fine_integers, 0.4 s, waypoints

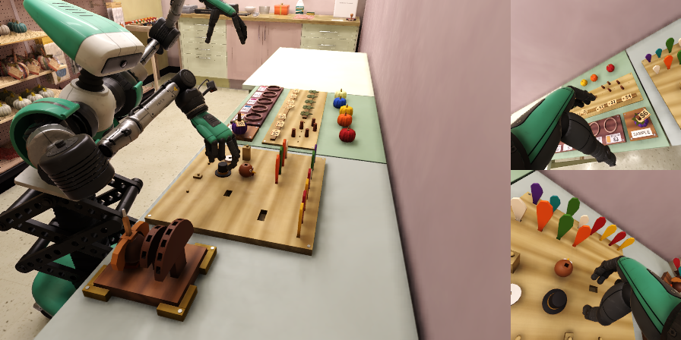R 527 -199 71, 0 -1 -100, 85 -52 1, 48, tips 15 15 124, 24 79 126, 7 78 125, -10 40 66, -22 39 59. L 520 196 312, 0 0 -100, -100 0 0, 96, tips 15 12 123, 21 -106 124, 4 -106 125, -13 -107 122, -28 -104 102. Base. Camera 600 -956 502, 2 86 -52, 100 -1 2
52677,-19902,7064,27310,15251,-75,4810,1479,1542,12426,2360,7861,12576,662,7842,12517,-962,4032,6601,-2152,3947,5931,51957,19614,31210,22220,-22198,-13,9600,1509,1202,12308,2107,-10567,12423,399,-10621,12530,-1252,-10690,12154,-2813,-10438,10221,0,0,0

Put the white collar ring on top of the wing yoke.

54159,-7497,3485,28794,12693,-125,4814,1485,1534,12427,2356,7815,12574,658,7849,12513,-965,3972,6540,-2133,3944,5899,51940,19613,31195,22219,-22198,-5,9600,1509,1202,12308,2107,-10567,12423,399,-10621,12530,-1252,-10690,12154,-2813,-10438,10221,-1,10,4
